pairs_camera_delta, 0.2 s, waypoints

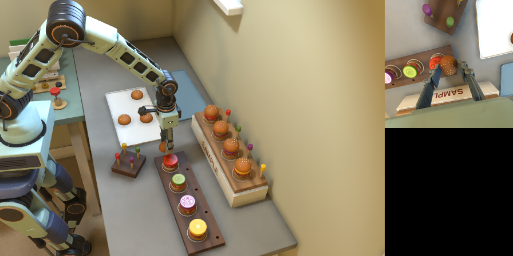R -97 59 1301, -4 72 69, -36 -65 67, 48. Base. Camera 1044, 4 -73 -69

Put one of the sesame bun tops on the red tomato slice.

position x=+14 y=+21 z=-23 rotation rx=+0.0 ry=+0.1 rz=-0.3 grip=-1 | base forward=+0 left=+0 turn_left=+0.0
